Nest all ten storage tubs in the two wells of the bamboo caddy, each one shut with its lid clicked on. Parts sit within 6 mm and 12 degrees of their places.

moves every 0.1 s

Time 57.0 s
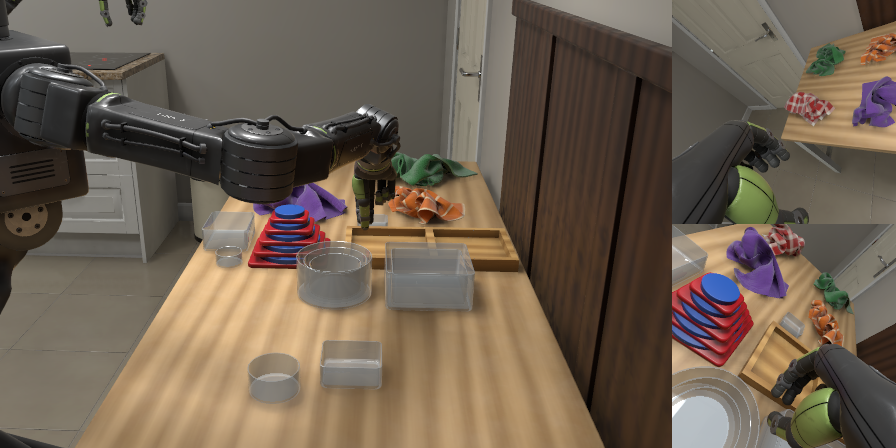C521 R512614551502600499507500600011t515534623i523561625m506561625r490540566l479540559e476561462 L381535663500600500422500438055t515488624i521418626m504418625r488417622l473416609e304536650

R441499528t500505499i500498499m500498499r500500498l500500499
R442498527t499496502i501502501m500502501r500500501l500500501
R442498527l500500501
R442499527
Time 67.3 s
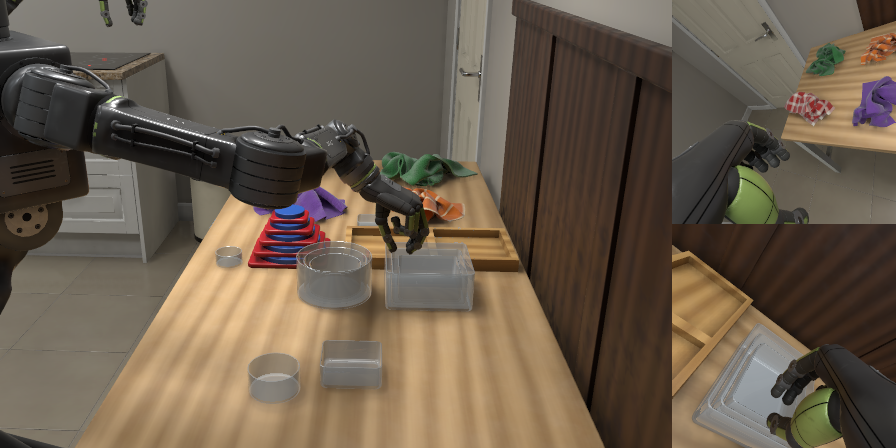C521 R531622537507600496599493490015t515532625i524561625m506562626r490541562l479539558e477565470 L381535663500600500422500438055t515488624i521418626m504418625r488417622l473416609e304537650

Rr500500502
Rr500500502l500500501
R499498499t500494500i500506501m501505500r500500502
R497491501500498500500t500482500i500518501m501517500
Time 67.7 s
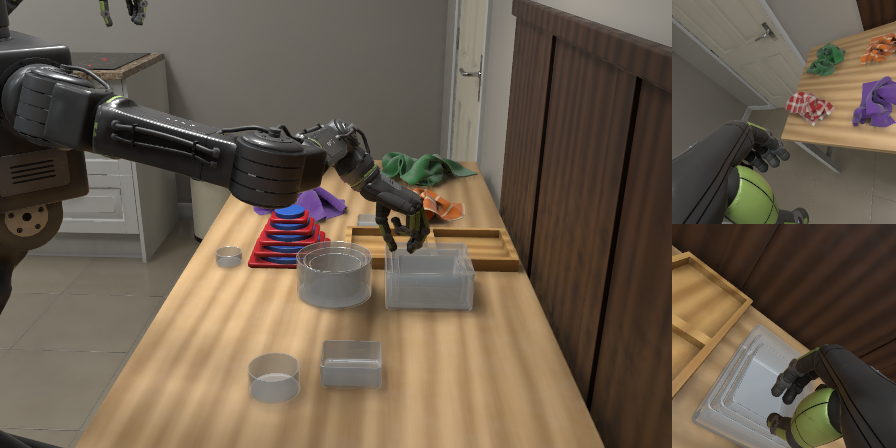C521 R531622537507600496599493490016t515532625i524563625m506563626r490541565l479539560e478565470 L381535663500600500422500438055t515488624i521418626m504418625r488417622l473416609e304537650

R493483505500494500500t500472500i499523501m500526500
R482482514500485500500i500522500m500522500
R471487522500476501500i500513499m500513499
R465492527500470502500
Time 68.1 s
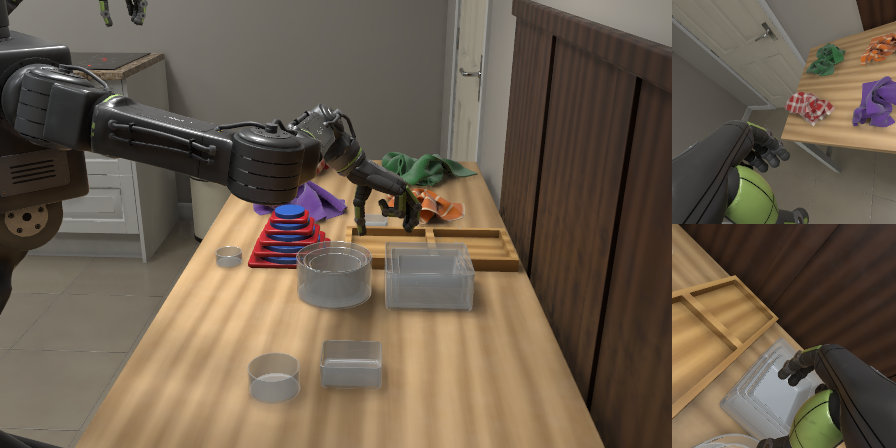C521 R524616544507600498599494512068t515505625i524588626m506588626r490541566l478539560e477563467 L381535663500600500422500438055t515488624i521418626m504418625r488417622l473416609e304537650

R462496531500468502500
R461499532500467502500e501497501
R461500532500467502500e502497504
R461499531500467502500e502500507
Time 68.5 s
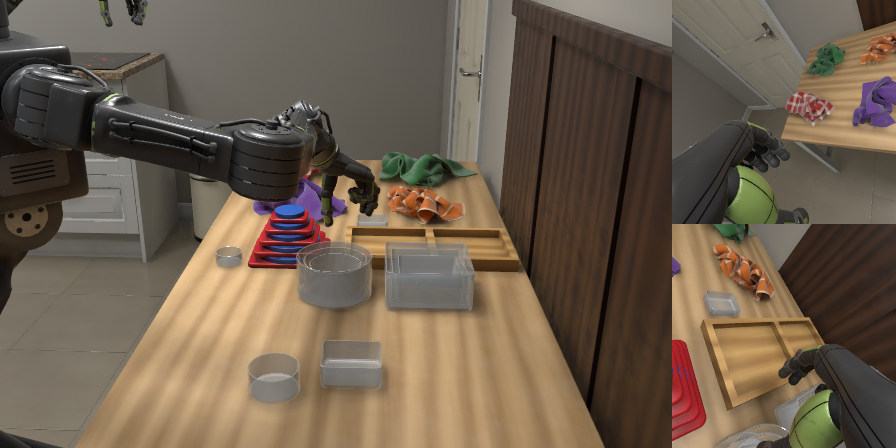C521 R505615560504600500578497563071t515503625i524590625m507590625r490541566l478539560e477562468 L381535663500600500422500438055t515488624i521418626m504418625r488417622l473416609e304537650

R460499531500466502500e503500512
R461499531500466501500
R462500531499467501500
R463499530499469501500
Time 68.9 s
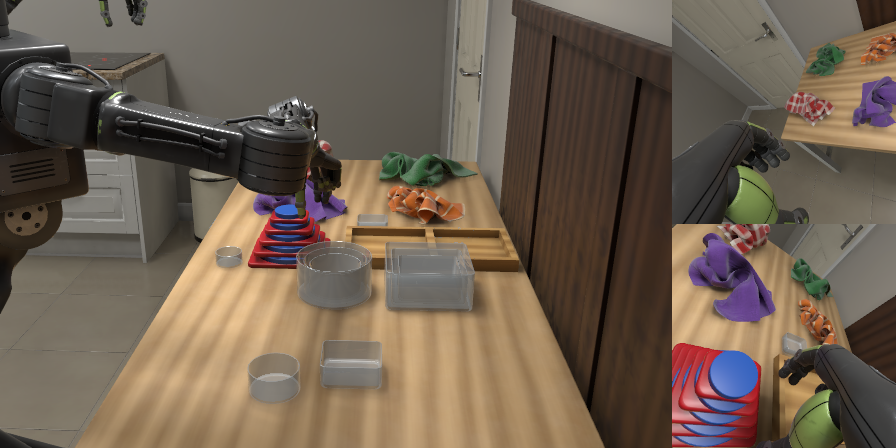C521 R489616575501600500537499593071t515503625i524590625m507590625r490541566l478539560e479563475 L381535663500600500422500438055t515488624i521418626m504418625r488417622l473416609e304536650

R466499528499471501500
R473499521500476501500
R481499514500483501500
R491499506500492501500
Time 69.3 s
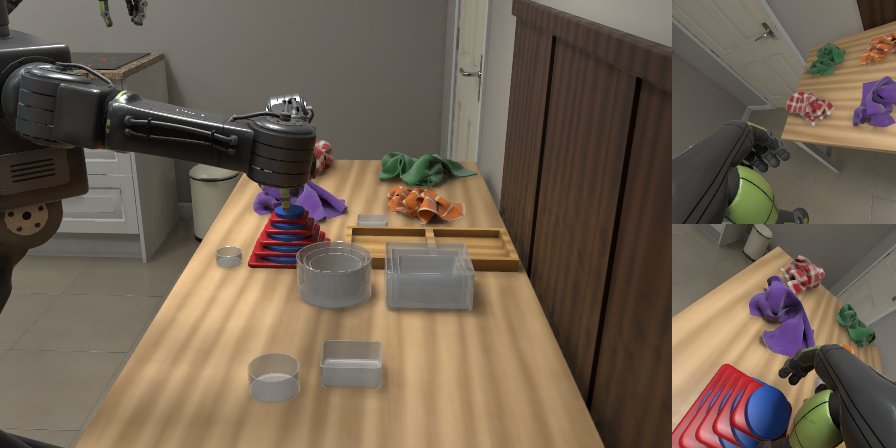C521 R478615584500600500506500600071t515504625i524590625m507590625r490541566l478539560e481564484 L381535664500600500422500438055t515488624i521418626m504418625r488417622l473416609e304536650

R497499501
hold
hold
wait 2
R501499498
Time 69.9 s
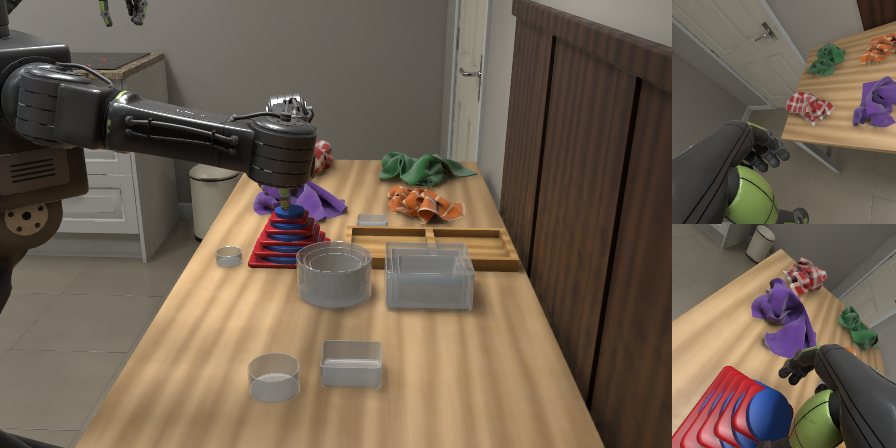C521 R478616584499600500506500600071t515503625i524590625m507590625r490541566l478539560e481564485 L381535663500600500422500438055t515488624i521418626m504418625r488417622l473416609e304536650

hold
hold
R500499498
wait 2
R501506499
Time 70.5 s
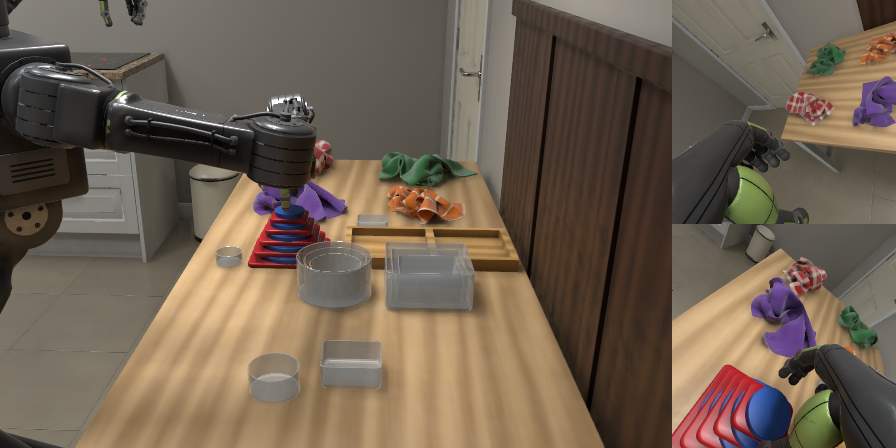C521 R478615584500600500506500600071t515504625i524590625m507590625r490541566l478539560e481564485 L381535663500600500422500438055t515488624i521418626m504418625r488417622l473416609e304536650

R501512499
R501514498
R500512498t500505500i500495500m500495500
R499508499e500501501
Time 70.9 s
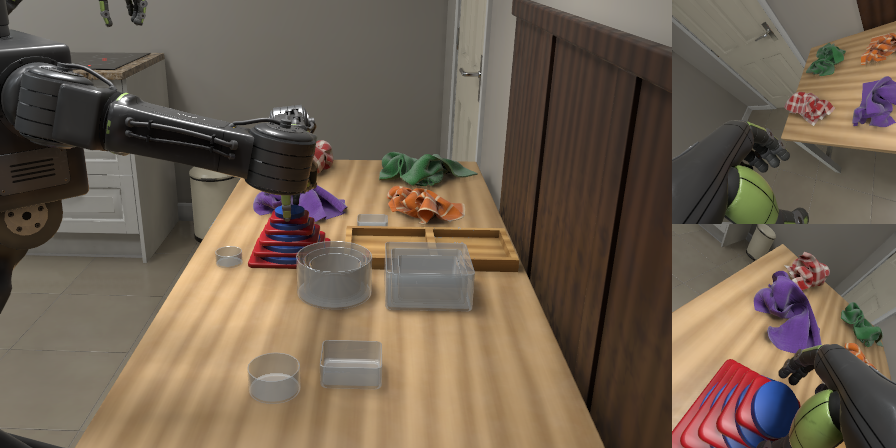C521 R479621584500600500506501600070t515504625i524589625m507589625r490541566l478539560e480566485 L381535663500600500422500438055t515488624i521418626m504418625r488417622l473416609e304536650

R499503499i500495500m500495500
Rt500504500i500495500m500495500
R500499499t500504500
Rt500501500i500499500m500499500
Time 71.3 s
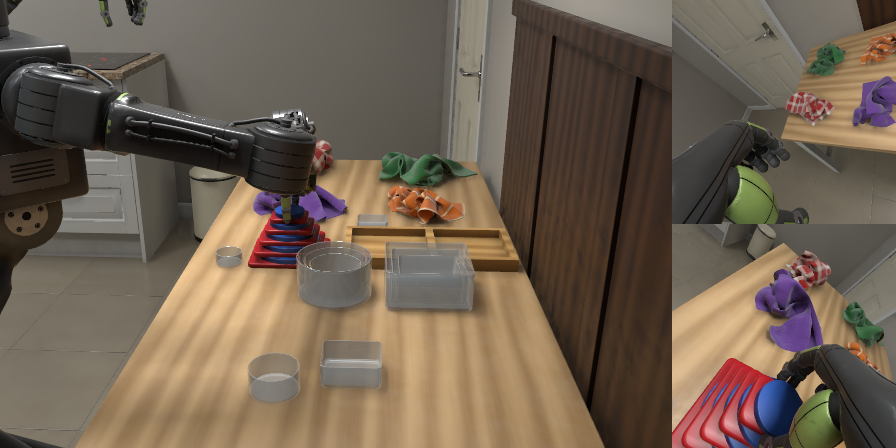C521 R479622584500600500506500600059t515509625i524583625m507583625r490541566l478539560e480566485 L381535663500600500422500438055t515488624i521418626m504418625r488417622l473416609e304536650

Rt500506500i500497500m500497500r500500499l500500499
Rt500510499i499495500m500495499r500500497l501500497
Rt501511499
Rt501512499i499494500m500493499r500500497
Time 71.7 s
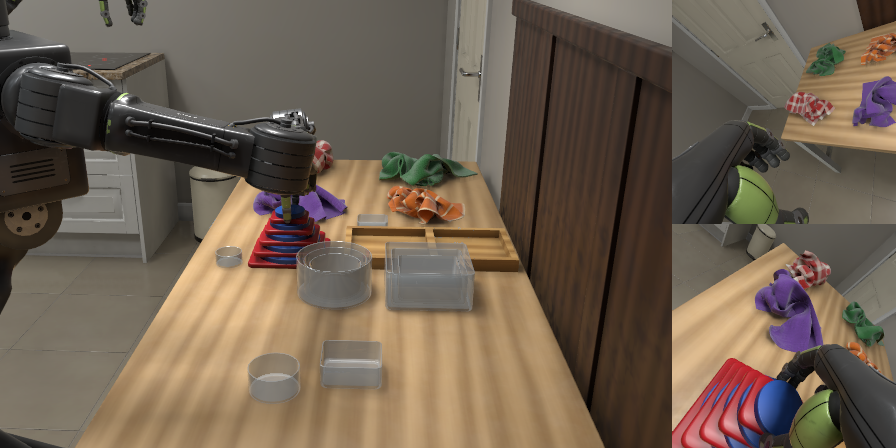C521 R479622584500600500506500600055t515511624i524581625m507582625r490540563l479539557e480566485 L381535663500600500422500438055t515488624i521418626m504418625r488417622l473416609e304536650

R500497499t501510499m500494499r500500497l501501497
R499495498t500507500i500495500m500495500
R495490497t500506500i500497500m500497500r500500497
R488487494500499500500t500504500r500501498l500500498
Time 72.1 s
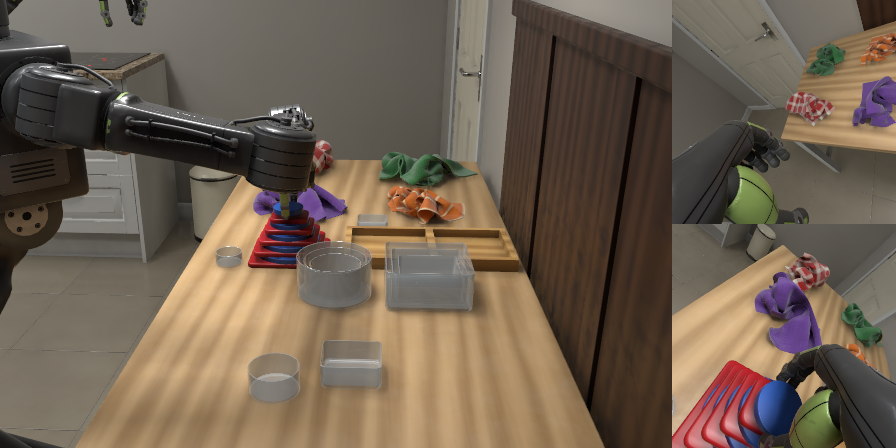C521 R478620584500600500506500600056t515511624i524581626m507581625r490541560l479540555e480565485 L381535663500600500422500438055t515488624i521418626m504418625r488417622l473416609e304536650

R472489489500497499500t500504500i500499500m500498500r500501499l500501499
R458493483500496500500t500503500r500501501l500500501
R449497480500496500500r500500502
R447504480501496500500t500504500e498505493
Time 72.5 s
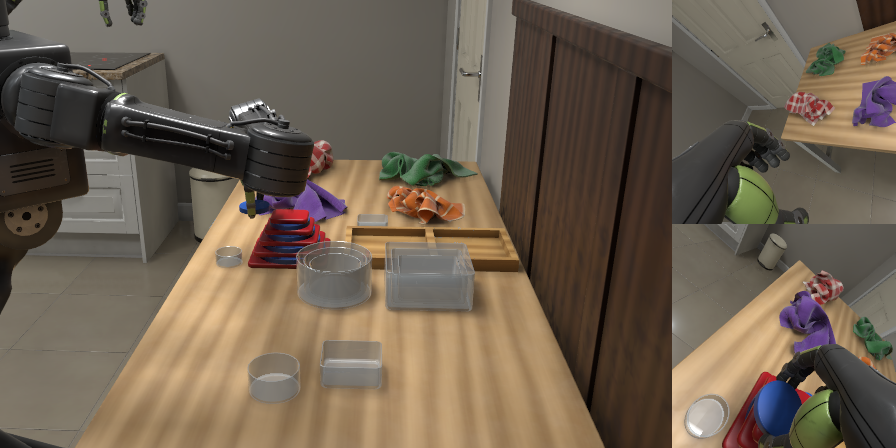C521 R458618577500600500500500600056t515510624i524581626m507582626r490541561l479540555e480565480 L381535663500600500422500438055t515488624i521418626m504418625r488417622l473416609e304536650

R458521484501496500500t500506499i500498499m500497499
R472535489500497501500
R486535495t500506500i500497500r500500499
R496527498t500505500i500498500
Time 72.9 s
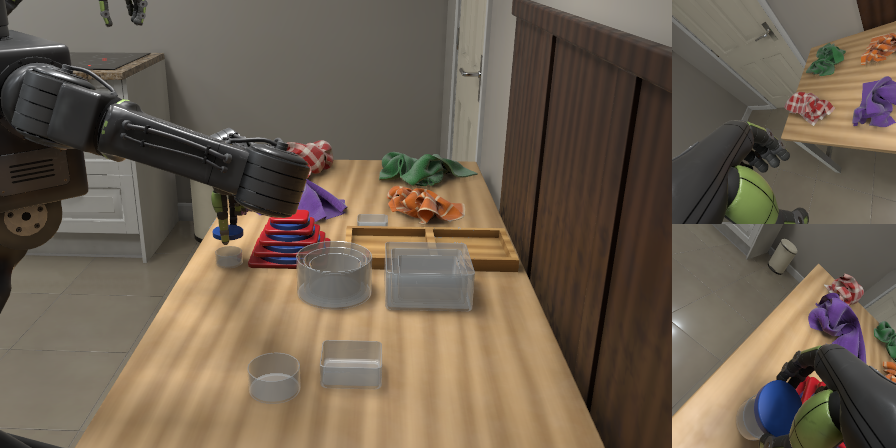C521 R448631573500600500497500600056t515510624i524581625m507582625r490541561l479540555e478572480 L381535664500600500422500438055t515488624i521418626m504418625r488417622l473416609e304536650

R500515498t500504500
Rm500498500r500500501
Rt500503500l500500501
Ri499499500r500500502
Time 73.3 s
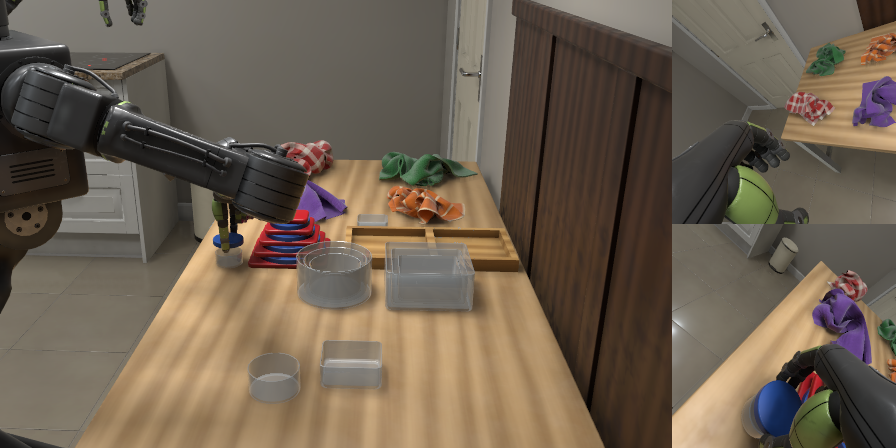C521 R448634573500600500497500600056t515510624i524581625m507582625r490541561l479540556e477574479 L381535663500600500422500438055t515488624i521418626m504418625r488417622l473416609e304536650

hold
hold
R500500501495500499500t500505500i500498500
R499501502489500499500r500500499
R498502503488500499500t500506500l500500499
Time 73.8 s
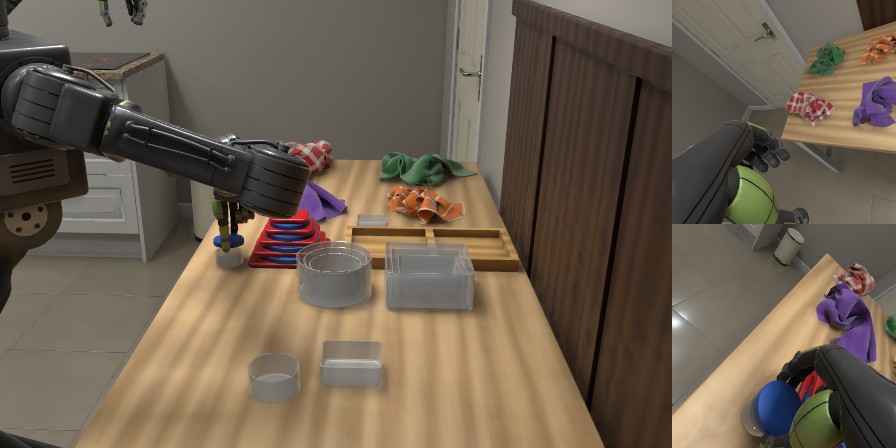C521 R448634573500600494497506600056t515510624i524581625m507582625r490541562l479540556e478574484 L381535663500600500422500438055t515488624i521418626m504418625r488417622l473416609e304536650

R498504503489499499500t500505500
R499505502491499499500
R499504500493500499500
R499505499496500499500
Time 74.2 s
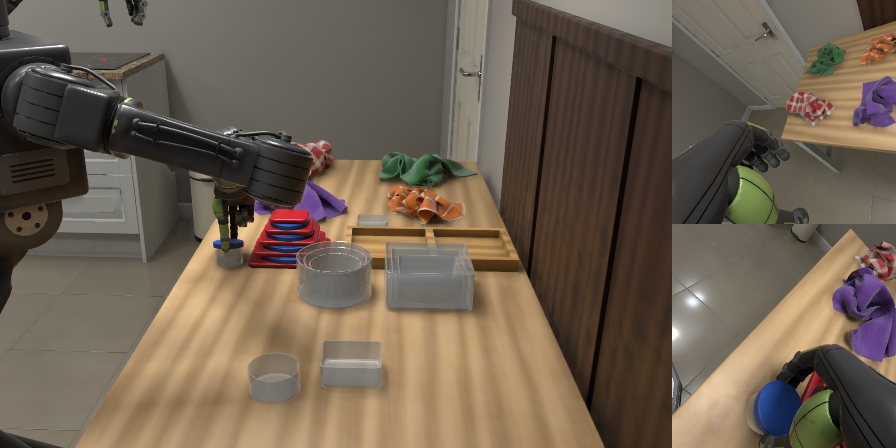C521 R448636574502597478496522597056t515510624i524581625m507582626r490541561l478540555e479573493 L381535664500600500422500438055t515488624i521418626m504418625r488417622l473416609e304536650

R500505499
R500504498t500504500
R500501497
R500499497501500500500
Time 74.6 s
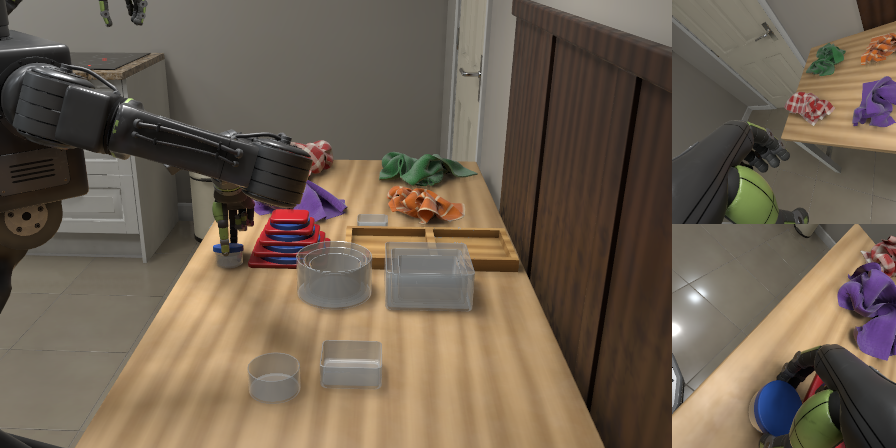C521 R448638574502597476496524597056t515510624i524581625m507582626r490541561l478540555e479574493 L381535663500600500422500438055t515488624i521418626m504418625r488417622l473416609e304536650

R500499496503500500500
R500500495508500501500t501505500m500497499
R500501495513500501500
R500503495514500501500
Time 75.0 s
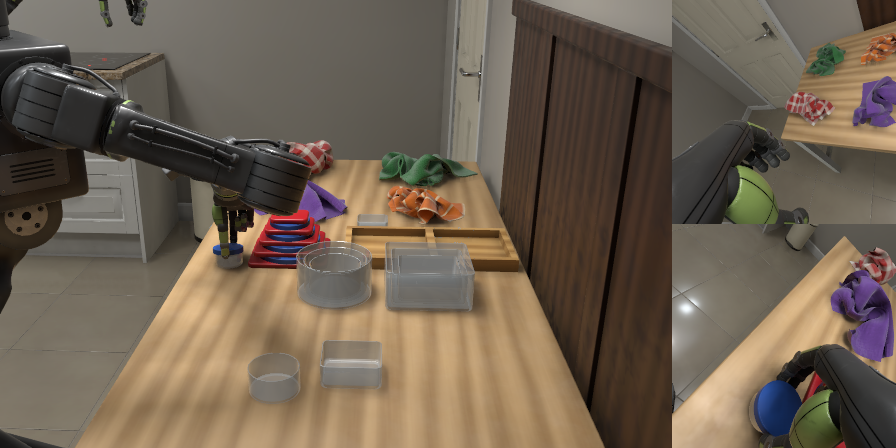C521 R448639573502599484496516599056t515510624i524581625m507582625r490541561l478540555e478575486 L381535664500600500422500438055t515488624i521418626m504418625r488417622l473416609e304536650

R500503495512500501500t500505500e496504478
R500503497507500500500t500506500r499500499
R500502499i500497500
hold
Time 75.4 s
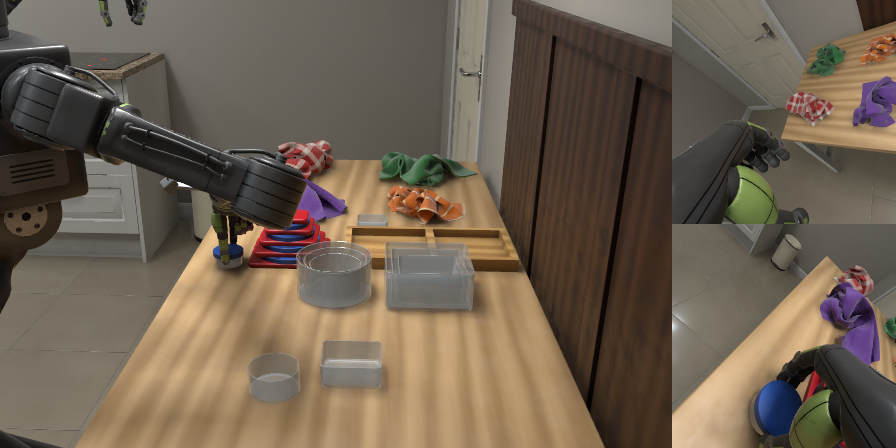C521 R448640572501600499496501600056t515510624i524581625m507581625r490541561l478540555e477577480 L381535663500600500422500438055t515488624i521418626m504418625r488417622l473416609e304536650

R500501499i500498500r500501499l501500499
hold
hold
R500500498t500503500i500499500m500499500
R500499497t500499500i500499500m500499500r500499500l500500501
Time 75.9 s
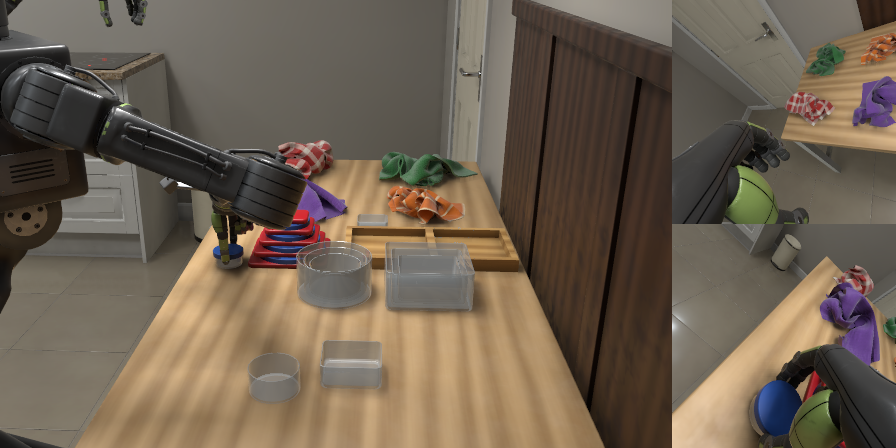C521 R448640572501600499496501600056t515510624i524581625m507582625r490541560l479540554e477577480 L381535663500600500422500438055t515488624i521418626m504418625r488417622l473416609e304536650

Rt500498500i500502500m500502500
R500498498t500496500i500504500m500504500
R500493498t500496500i500505500m500505500
R500487499501500501500t500507500i500493500m500494500r500500506l500499505
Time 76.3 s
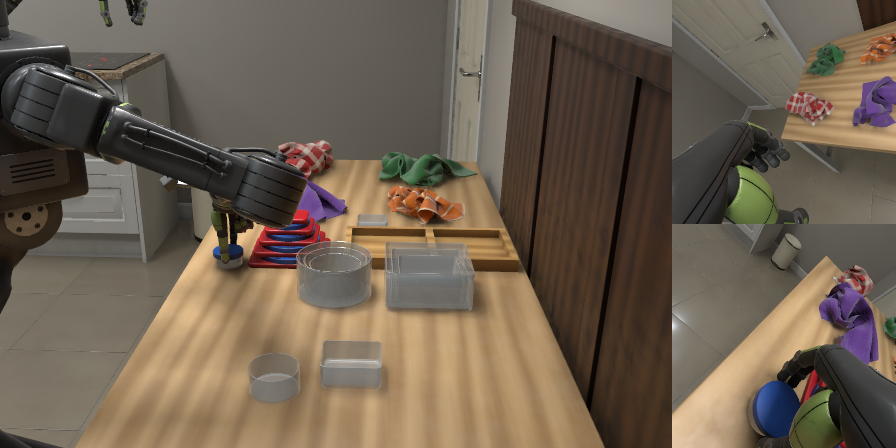C521 R448639572501600498496502600063t515506624i524584625m507585625r490541560l478540555e477576479 L381535663500600500422500438055t515488624i521418626m504418625r488417622l473416609e304536650

R500487499t500513500i500488500m500488500
R500490499501501501500t500512500i500488500r500500505
R500495499501501500500t500511500i500495500m500495500
Rt500503500i500496500m500496500
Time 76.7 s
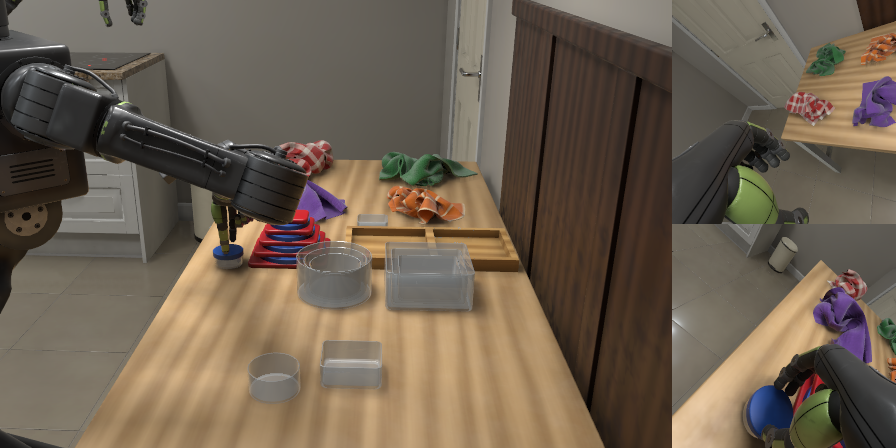C521 R448635572500600500497500600039t515519625i524572625m507574625r490540566l478539560e477575478 L381535663500600500422500438055t515488624i521418626m504418625r488417622l473416609e304536650

Rt500503500
Rt500504499i499496499l501500499
Rt501517496i499491498m499493498r500500498l501500497
Rt500504500i500498500m500498500r500500499l500500499
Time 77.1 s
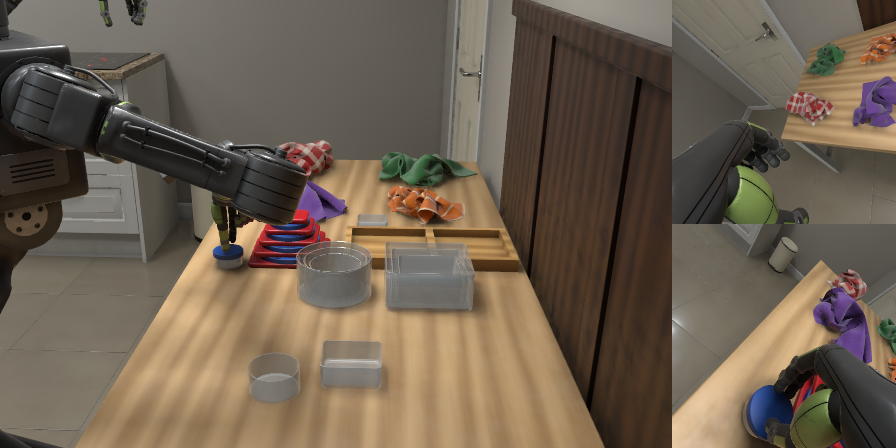C521 R448635572500600500497500600022t516530623i523565624m506568624r490540565l479539558e477575478 L381535663500600500422500438055t515488624i521418626m504418625r488417622l473416609e304536650

Rt500509498i500497499m500495499r500500498l500500498
Rt499492502i500506501m500503501r500500501l500500501
R500501497m500503501
R500504496i500504501
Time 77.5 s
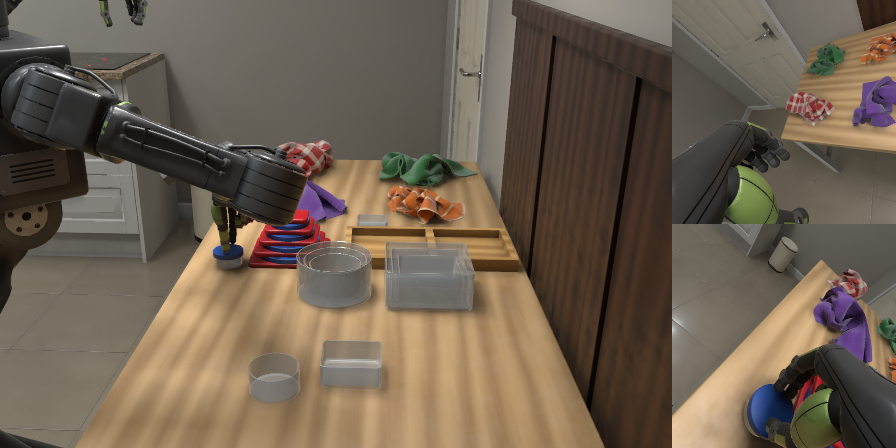C521 R448636572501600500497500600030t515525624i523570625m506570625r490540565l479539559e477575478 L381535663500600500422500438055t515488624i521418626m504418625r488417622l473416609e304536650

R500506496r500500501l500500501
R500508498
R500511498
R500514498t500499500
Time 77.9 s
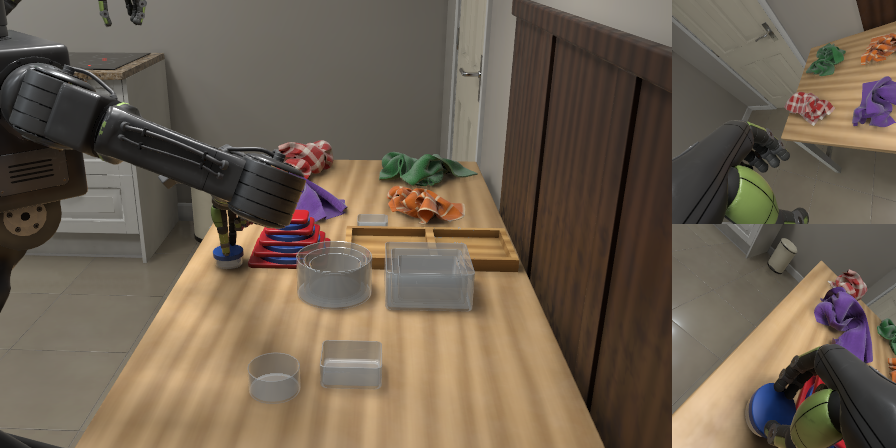C521 R448637572501600501497499600031t515524624i523569625m506569625r490540566l478539560e477576478 L380535663500600500422500438055t515488624i521418626m504418625r488417622l473416609e304536650

R500516497
R501517497i501502501
R501517497499500501500t501500501m500502501
hold
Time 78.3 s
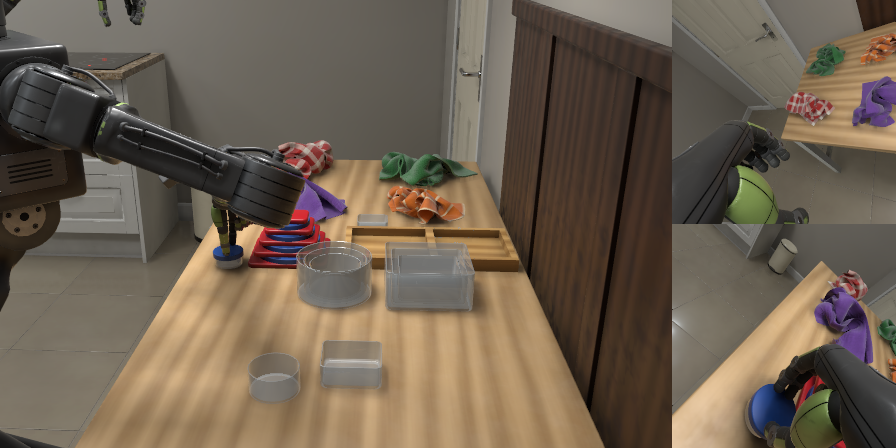C521 R448637572501600501496499600031t515522624i523568625m506569625r490540566l478539560e477576478 L380535663500600500422500438055t515488624i521418626m504418625r488417622l473416609e304536650

Ri501503501m500503501
Ri501504501
R500516496m501504502
R500508496
R500500496i501505501
R500496497t501499501m500503501
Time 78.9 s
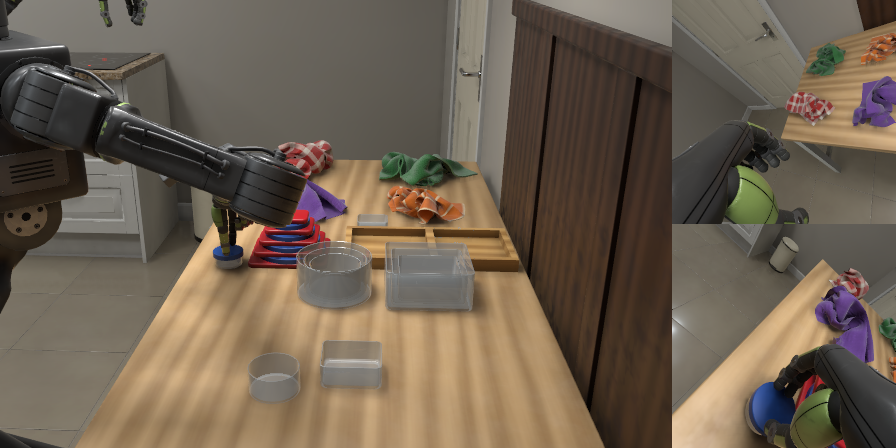C521 R448636571500600500497500600033t515524625i524572626m507572626r490540566l478539560e477575478 L381535664500600500422500438055t515488624i521418626m504418625r488417622l473416609e304536650

R500495498t501493501i500506500m500507501
R499495500t500483500i499515499m500518499
R499497502t499481499i499516499m500517499
R499498502t499486499m500511499
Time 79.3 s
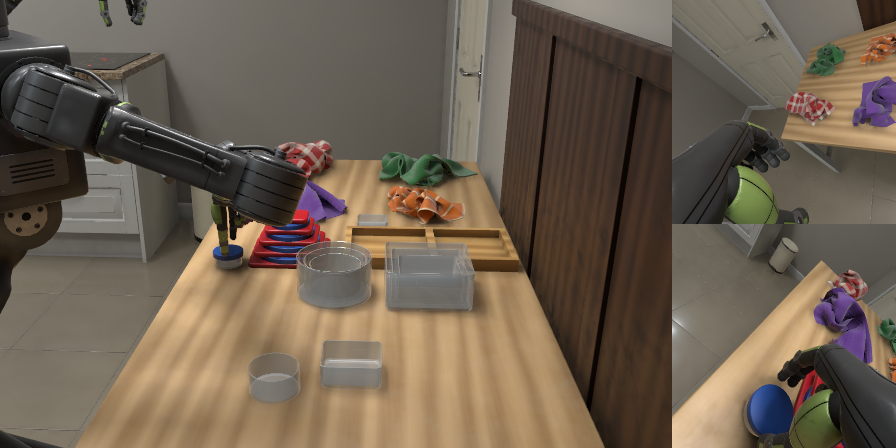C521 R448635572500600500497500600065t515508625i524587625m507589626r490540566l478539560e477575478 L381535663500600500422500438055t515488624i521418626m504418625r488417622l473416609e304536650

hold
hold
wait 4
R500500499
R500504498
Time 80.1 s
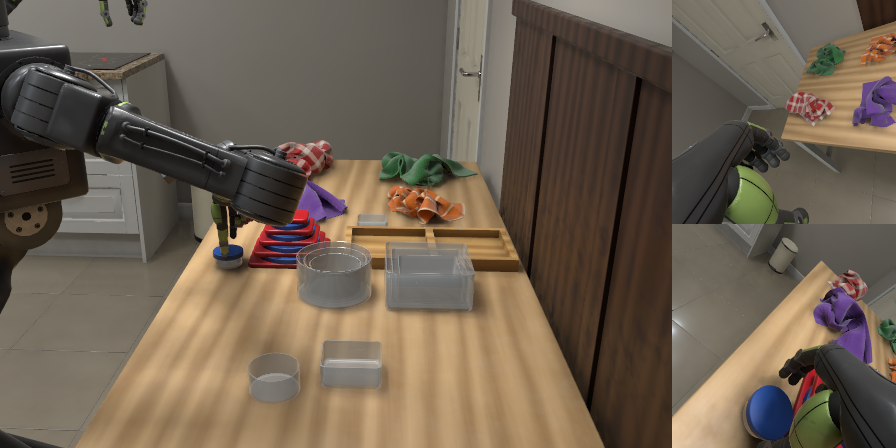C521 R448635572500600500497500600071t515504624i523590625m507590626r490540566l478539560e477575478 L381535663500600500422500438055t515488624i521418626m504418625r488417622l473416609e304536650

R500509498
R500510498
R500509499t500507500i500493500m500494500
R500506499t500502500i500498500m500499499
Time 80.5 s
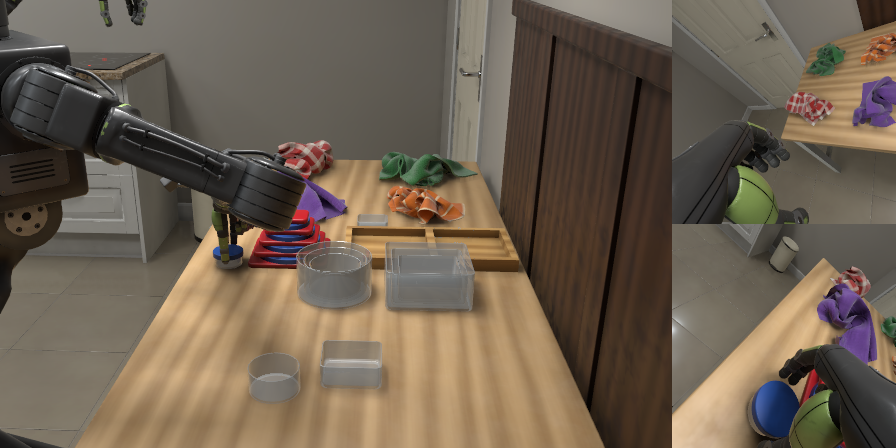C521 R448639572500600500497500600069t515505624i523589625m507589626r490540566l478539560e476577478 L381535663500600500422500438055t515488624i521418626m504418625r488417622l473416609e304536650

R500502499t500507500i500496500m500497499r500500499l501500499
Ri500494500m500495500r499500500l501500500
Ri500494500m500495500r499500500
Rt500504500i500495500m500495500r500500501
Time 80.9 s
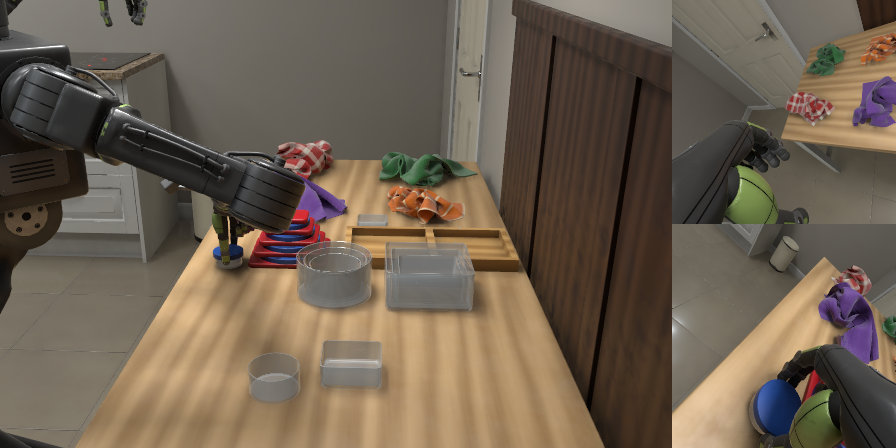C521 R448640572500600500497500600058t515510624i523582625m507583625r490540566l479539559e476577478 L381535663500600500422500438055t515488624i521418626m504418625r488417622l473416609e304536650

Rt500499500i500501500m500495500
Rt500503500i500499500m500499500
Rt501508500i500496500m500498500r500500498l500500498
Rt501514499i500494500m499496499r500500497
Rt501512499l501500497
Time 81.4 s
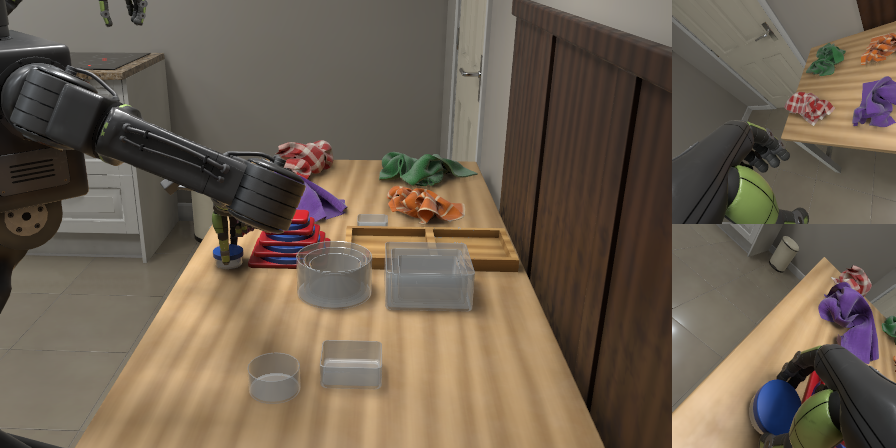C521 R448640572500600500497500600056t515511625i524582625m507582625r490540565l479539558e476577478 L381535663500600500422500438055t515488624i521418626m504418625r488417622l473416609e304536650

Rt500512499i499493500m500494499r500500497
R500497499r500500497l501501497
R499495499
R500492499r500500497l500500498e502494501
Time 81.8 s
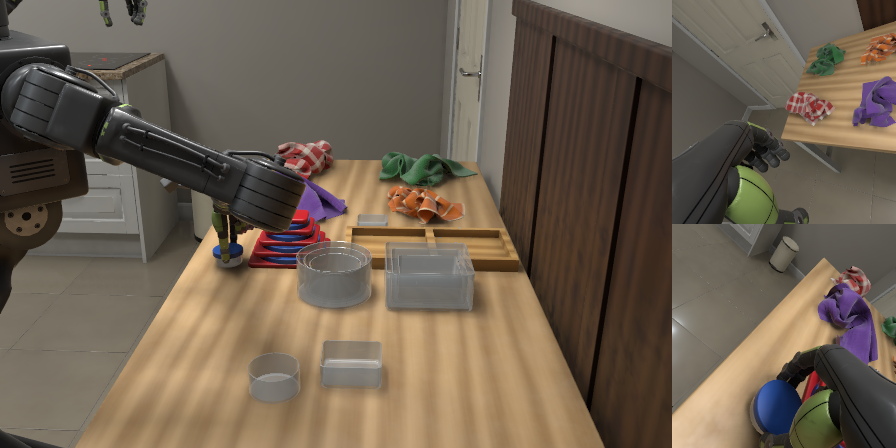C521 R448639572500600500497500600055t515512624i524581626m507582625r490540561l479540555e476577478 L381535663500600500422500438055t515488624i521418626m504418625r488417622l473416609e304536650

R500489498r500500497l500500498e503492500
R501483495e503490496
R502478489r500501497l500501498e502487490
R508476473e499479471
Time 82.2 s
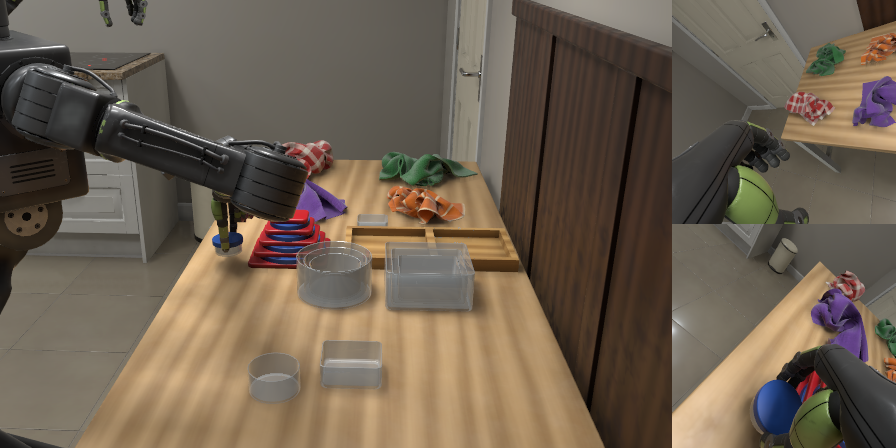C521 R449631569500600500497500600055t515512624i524581626m507582625r490540558l479540553e477572476 L381535664500600500422500438055t515488624i521418626m504418625r488417622l473416609e304536650

R513479457500500499500
R516487446r500501499l500501499
R517495441
R518499440499499501500
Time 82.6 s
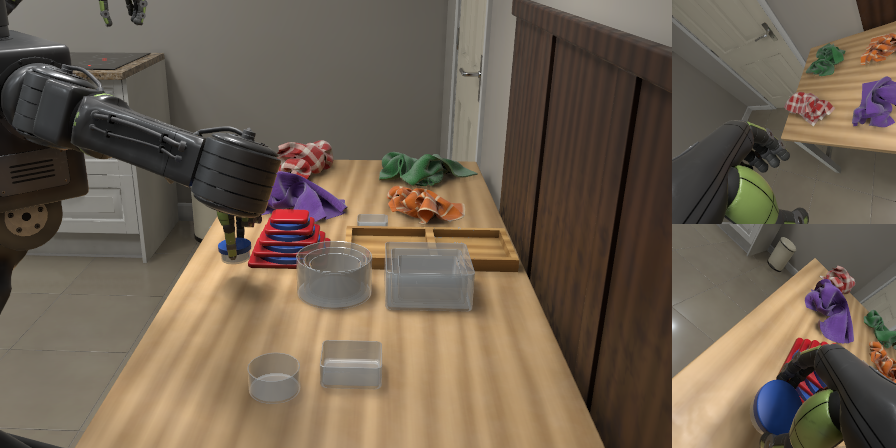C521 R456626545501600501497499600055t515512624i524581626m507582625r490541557l478541551e470561451 L381535663500600500422500438055t515488624i521418626m504418625r488417622l473416609e304536650

R518500441r499501499l500501499
R518499441
R517500441
R518500441499499500500
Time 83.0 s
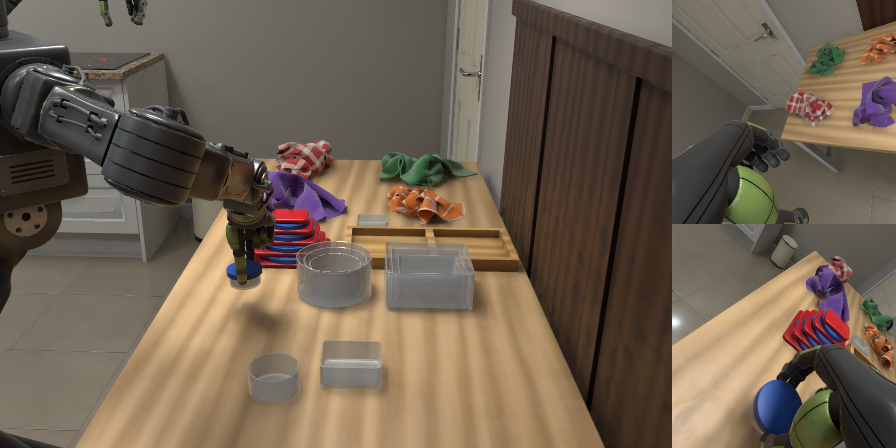C521 R463626519500600501497499600055t515512624i524581626m507582625r490542556l478542551e452550430 L381535663500600500422500438055t515488624i521418626m504418625r488417622l473416609e304536650

R518500440e457480471
R518499442e460487478
R519499442e463491482
R518499442
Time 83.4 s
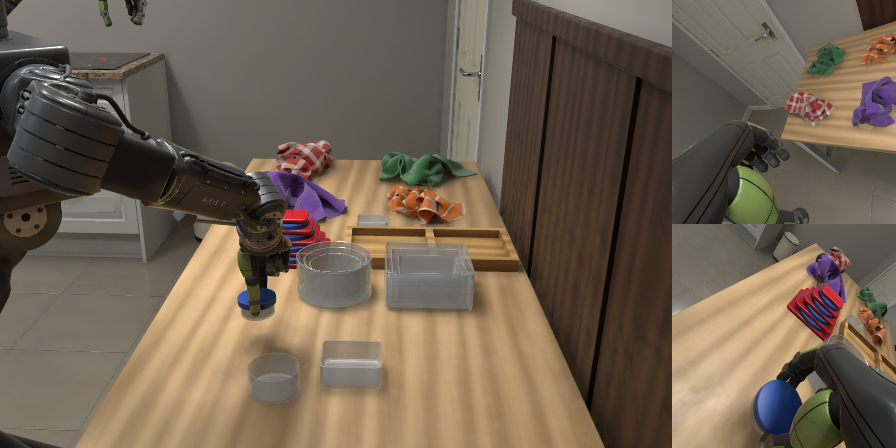C521 R471626492500600501497499600055t515512624i524581626m507582625r490542556l478542551e434543419 L381535663500600500422500438055t515488624i521418626m504418625r488417622l473416609e304537650

R518499442
R518501443
R517502447
R513503460
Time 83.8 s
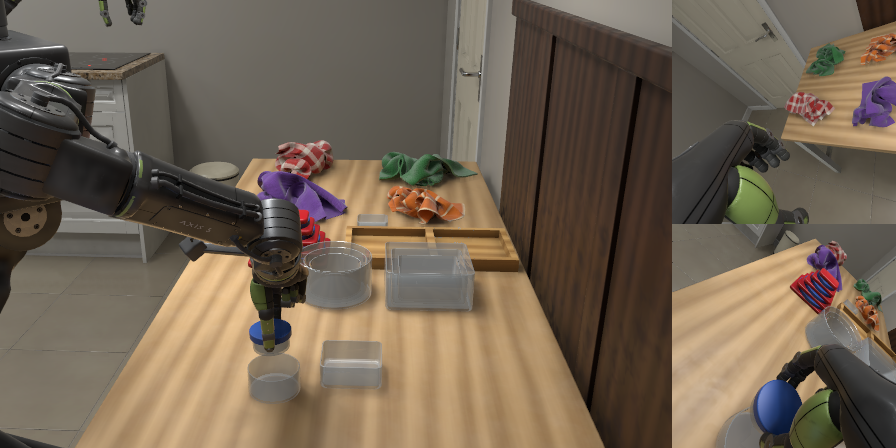C521 R478626468500600501497499600055t515512624i524581626m507582625r490542556l478542551e424543416 L381535663500600500422500438055t515488624i521418626m504418625r488417622l473416609e304536650

R509505473
R505504487
hold
hold
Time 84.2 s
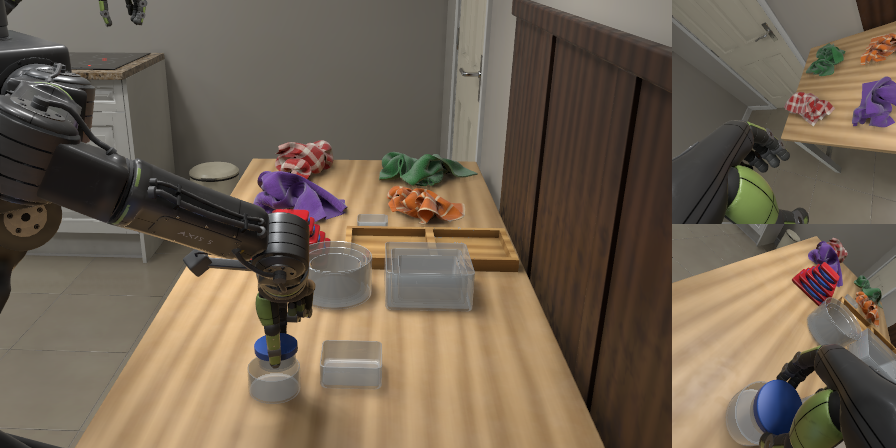C521 R479628463500600501497499600055t515512624i524581626m507582625r490542556l478542551e424544416 L381535663500600500422500438055t515488624i521418626m504418625r488417622l473416609e304536650

hold
hold
hold
R500499501
R499499502
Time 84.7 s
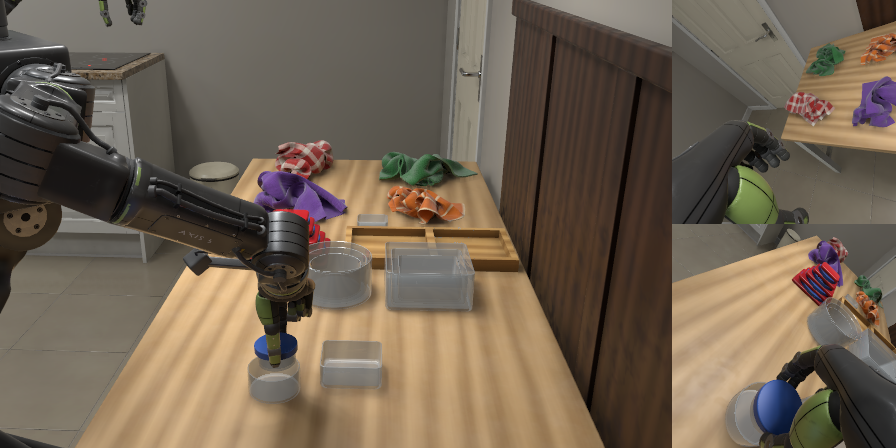C521 R479628463500600500497500600055t515512624i524581626m507582625r490542556l478542551e424543416 L381535663500600500422500438055t515488624i521418626m504418625r488417622l473416609e304536650

hold
R500499501
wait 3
R498501499500500502500
R496504498500501503500
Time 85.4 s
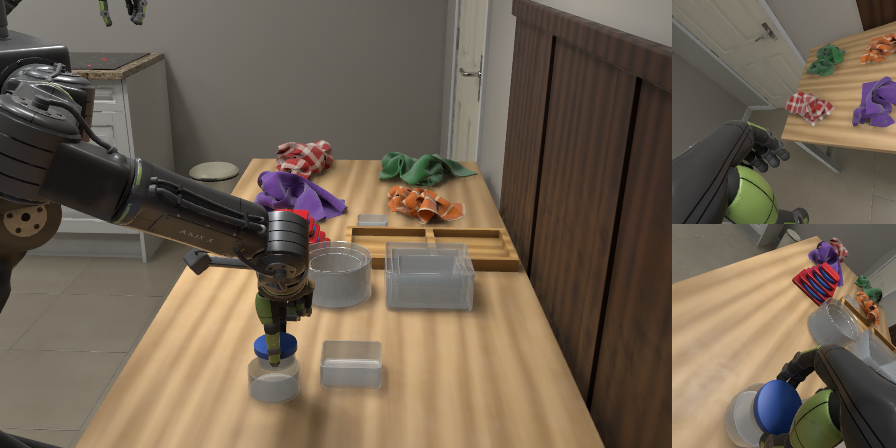C521 R479628463499600500497500600055t515512624i524581626m507582625r490542556l478542551e424543416 L381535663500600500422500438055t515488624i521418626m504418625r488417622l473416609e304536650

R497506499
R499508500
R500509500
R500508500
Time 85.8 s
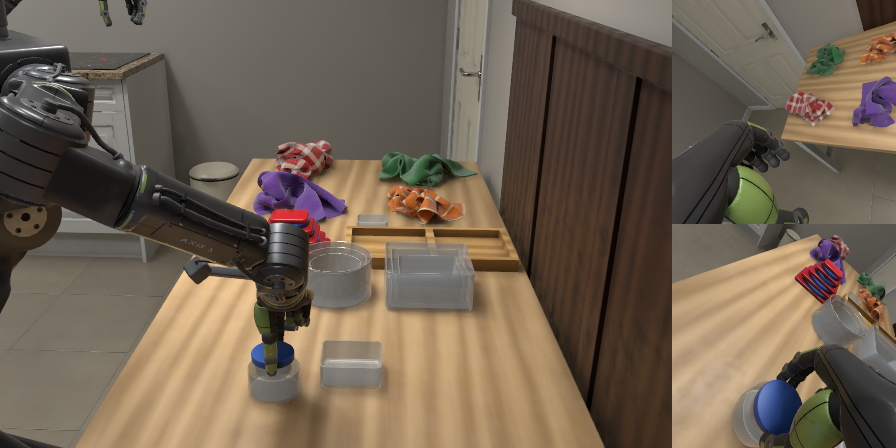C521 R478632463498600500498499600055t515512624i524581626m507582625r490542556l478542551e425544416 L381535663500600500422500438055t515488624i521418626m504418625r488417622l473416609e304536650

hold
R500501501
hold
hold
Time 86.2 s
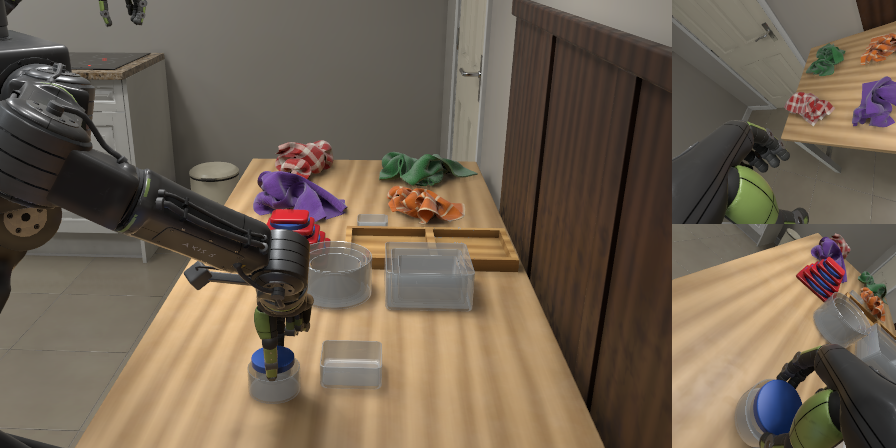C521 R478633463498600500498500600055t515512624i524581626m507582625r490542556l478542551e426545416 L381535663500600500422500438055t515488624i521418626m504418625r488417622l473416609e304536650

Rt501509499i500495499m500495499r500501500
Rt500503500i500498500m500498500
Rt500499500i500501500m500501500r500499500
Rt500497500i500504500m500504500r500499500
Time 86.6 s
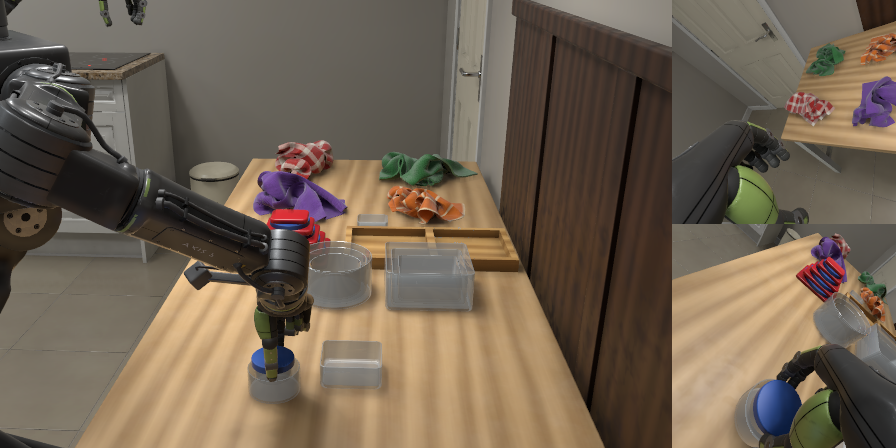C521 R478633463498600500498500600057t515510624i524582626m507583625r490542556l478542551e426545416 L381535663500600500422500438055t515488624i521418626m504418625r488417622l473416609e304536650

Rt500495500i500505500m500506500
Rt500492500i500509500m500509500r500499504l500498503
Rt500494500i500506500m500506500l500499503
Rr500499507l501498506
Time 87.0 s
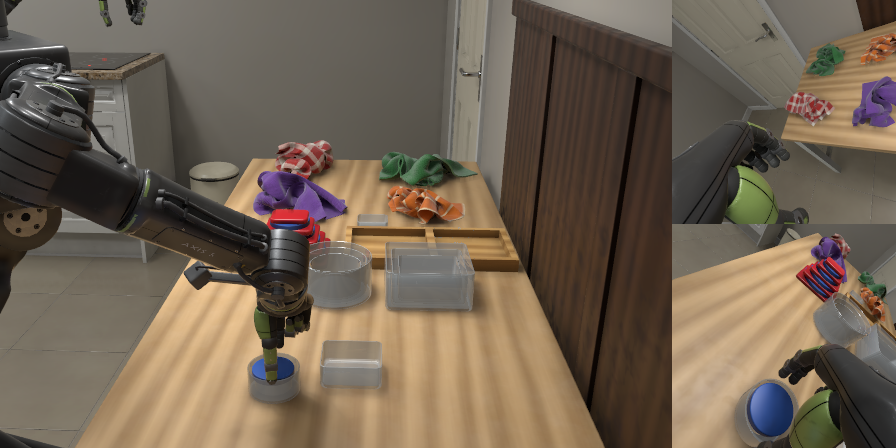C521 R478633463498600500498500600073t514503624i524590626m507591625r490541559l478541553e426545416 L381535663500600500422500438055t515488624i521418626m504418625r488417622l473416609e304536650

Rl501499503
Rr500500504l501498504
R500498500r500500502l501499503
R500497500r500500502
